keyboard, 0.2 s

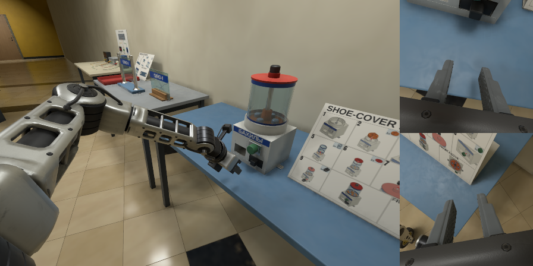R 593 149 153, 2 90 43, 100 0 -6, 30. L 116 410 511, 52 76 39, 62 -1 -79, 36. Base. Head 36 28. Camera 481, 0 47 88, 100 0 0

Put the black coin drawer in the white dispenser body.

L> a10 r11 w5 i2 l1
